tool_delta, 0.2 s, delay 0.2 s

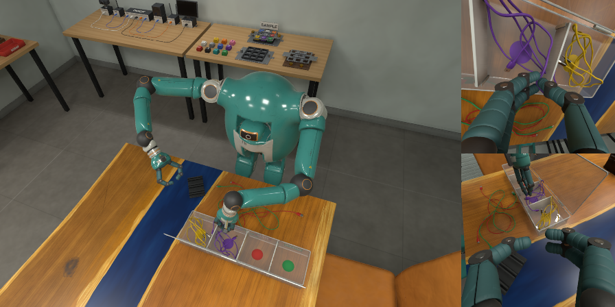R -290 1052 766, 54 63 -56, -72 0 -69, 20, tips 0 -19 130, 12 18 131, -12 18 131. L -79 1168 602, -21 98 4, -96 -21 19, 0, tips 0 7 147, 12 -5 148, -12 -4 147. Base. Camera 2017, -3 75 66, 100 4 0

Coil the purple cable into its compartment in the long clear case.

R500500500500500500499t500500500i500500500m500500500 L516486465516501496500t500490496i500509496m500508497 B500500500
